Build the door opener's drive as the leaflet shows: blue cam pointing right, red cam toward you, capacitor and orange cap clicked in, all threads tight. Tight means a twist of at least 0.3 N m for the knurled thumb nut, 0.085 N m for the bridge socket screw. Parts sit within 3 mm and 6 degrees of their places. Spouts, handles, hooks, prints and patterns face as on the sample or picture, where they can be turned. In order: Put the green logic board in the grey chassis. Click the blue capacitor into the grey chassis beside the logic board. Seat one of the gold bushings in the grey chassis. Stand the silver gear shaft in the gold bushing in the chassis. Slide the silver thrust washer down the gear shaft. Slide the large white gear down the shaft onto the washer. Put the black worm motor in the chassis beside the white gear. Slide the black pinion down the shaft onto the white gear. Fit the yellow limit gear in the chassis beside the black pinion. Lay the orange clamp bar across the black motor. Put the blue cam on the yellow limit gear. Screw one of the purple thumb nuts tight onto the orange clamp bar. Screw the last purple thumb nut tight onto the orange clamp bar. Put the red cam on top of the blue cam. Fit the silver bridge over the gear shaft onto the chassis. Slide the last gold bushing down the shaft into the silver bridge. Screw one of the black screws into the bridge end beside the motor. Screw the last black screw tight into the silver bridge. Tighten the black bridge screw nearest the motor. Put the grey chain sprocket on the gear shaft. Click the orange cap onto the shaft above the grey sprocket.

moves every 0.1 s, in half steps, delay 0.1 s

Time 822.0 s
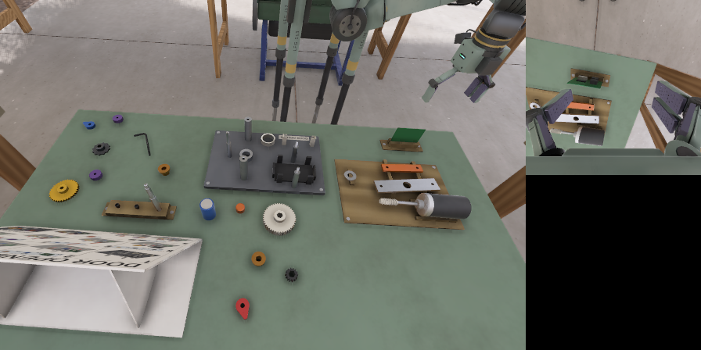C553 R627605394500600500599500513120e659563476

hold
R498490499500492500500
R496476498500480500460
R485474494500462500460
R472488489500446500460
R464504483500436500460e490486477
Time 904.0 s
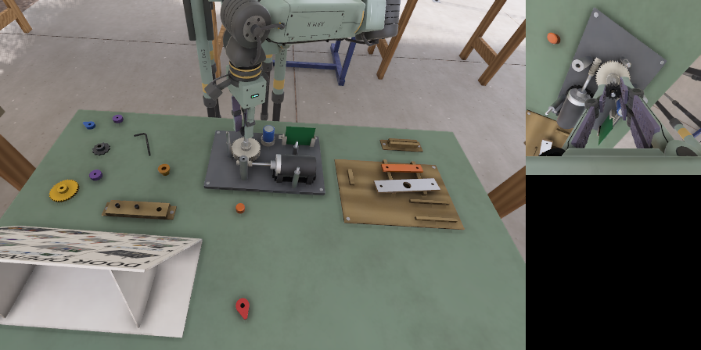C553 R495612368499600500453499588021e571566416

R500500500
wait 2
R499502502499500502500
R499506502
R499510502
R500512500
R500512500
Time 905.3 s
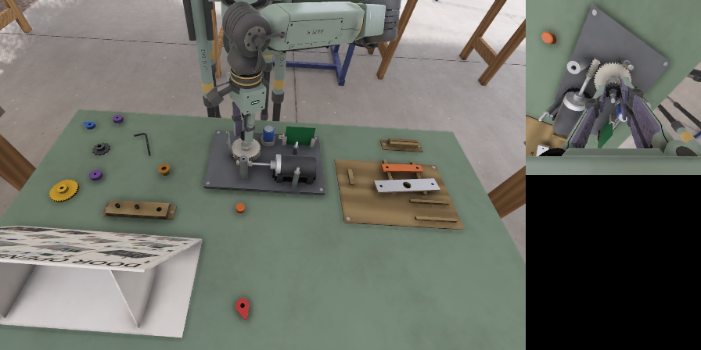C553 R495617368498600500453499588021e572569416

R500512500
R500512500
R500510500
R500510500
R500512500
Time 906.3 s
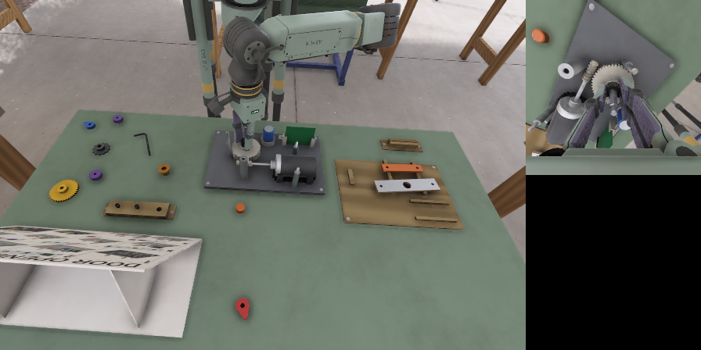C553 R495622368498600500452499588021e572571416

R500502500500500500510
hold
hold
hold
hold
hold
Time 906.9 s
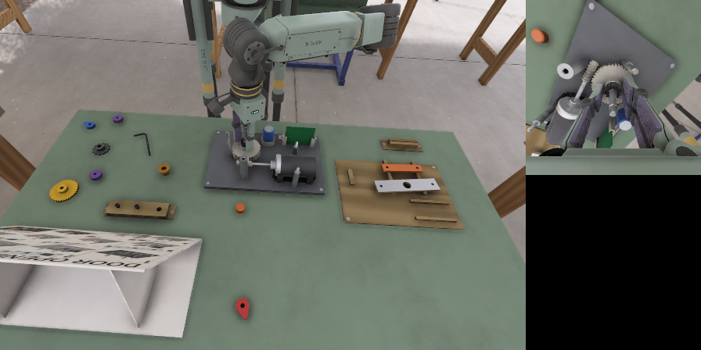C553 R495622368498600500452499588032e572571416

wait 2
R500476500
R500450500498502499500
R496418498498504499500
R488402497500506500507
R457406489500506500500
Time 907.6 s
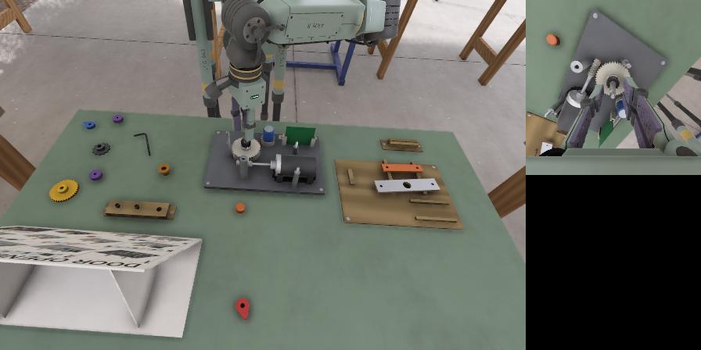C553 R494610368498600499454500589032e571567416

R424428480501506498500
R395470470501506498500
R380506466501506498500e421490388
R372528463500506500500e414510383
R374534464500508500500e408524387
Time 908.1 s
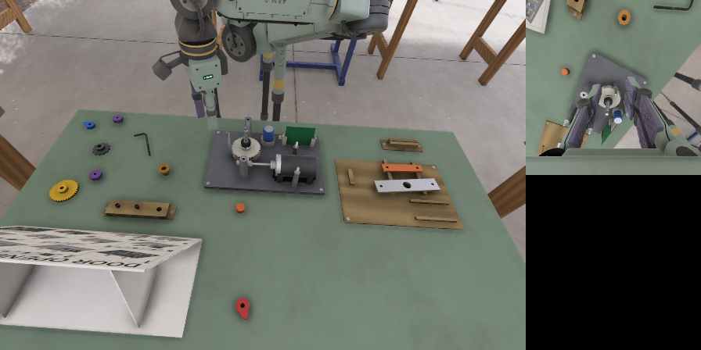C553 R468601361499600500459500591039e551557393

R375534467499508502500e403526398
R374536466499506502500e396520410
R372538465499506502500e389510427
R370536464498506499500e383508437
R372534463497508501500
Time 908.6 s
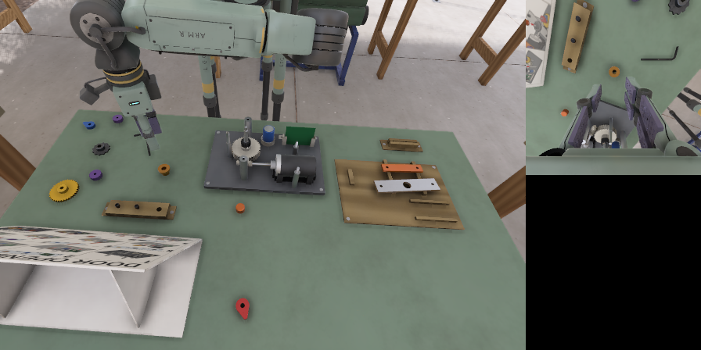C553 R436609353500600501465499594039e523561372

R374534464497506501500
R376536465497506501500
R372536465497506501500
R372538465499508502500
R374538464497508501500
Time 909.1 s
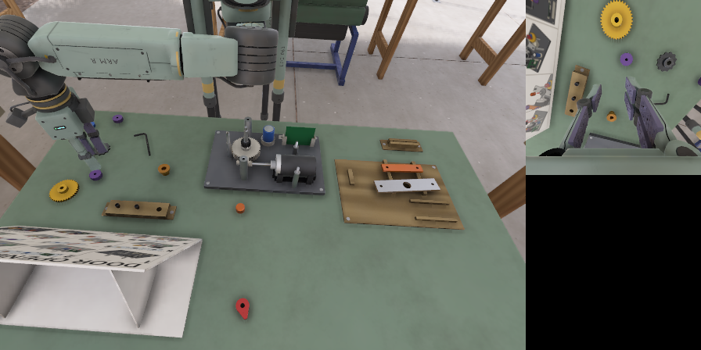C553 R404617345500600501471499596039e491566364

R386544467497506501500
R403550473497506501500
R440550482
R471544491
R493530495
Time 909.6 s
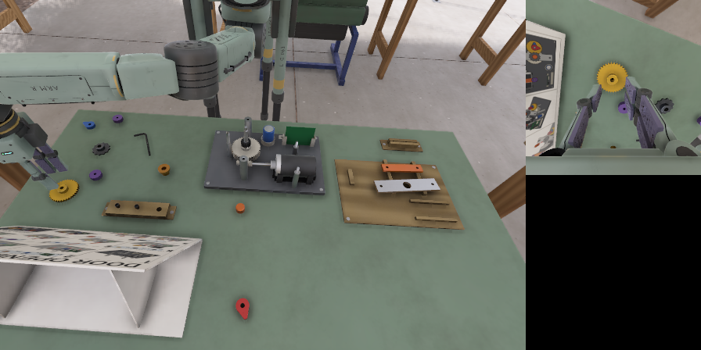C553 R383628339500600500474500597039e470573364

hold
hold
hold
R501516498
R499530497
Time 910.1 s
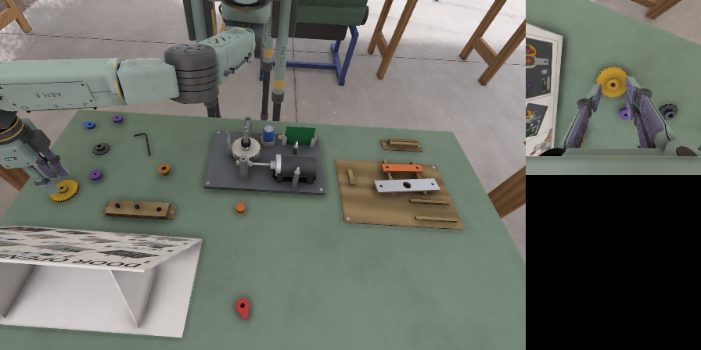C553 R383631339500600500474500597039e470574364

R501534498
R500524500
R500514500
hold
hold
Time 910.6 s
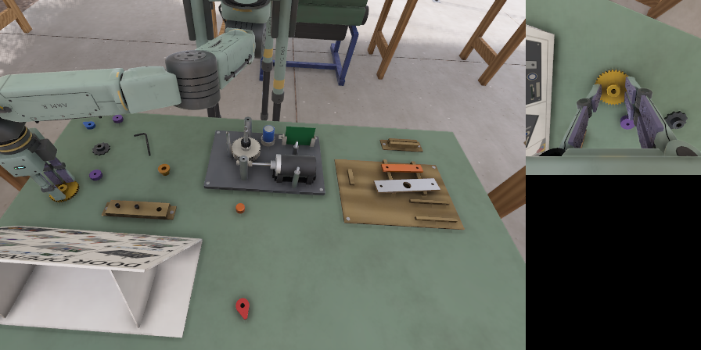C553 R383636339500600500474500597039e470577363

R500500500500500500472
hold
hold
hold
hold
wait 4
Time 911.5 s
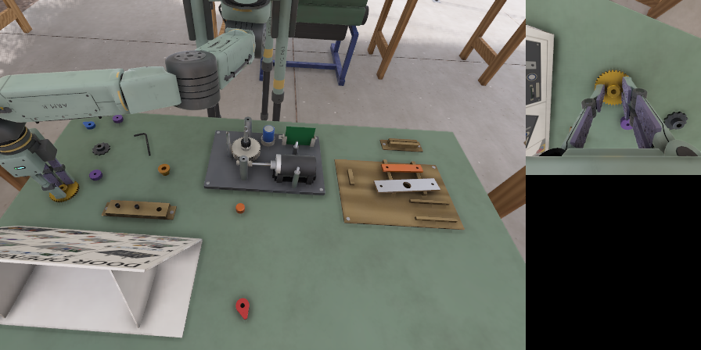C553 R383637339500600500474500597024e470577363

hold
hold
hold
hold
hold
R504476502
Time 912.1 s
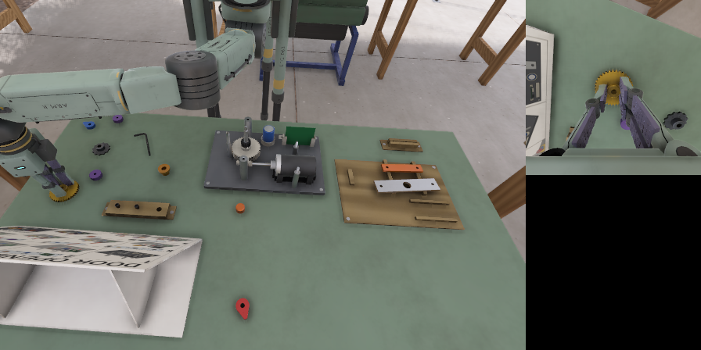C553 R383637339500600500474500597020e470577363

R511452505500502500500
R539432511
R572430521501504498500
R600442530503504499500
R619456538503504499500
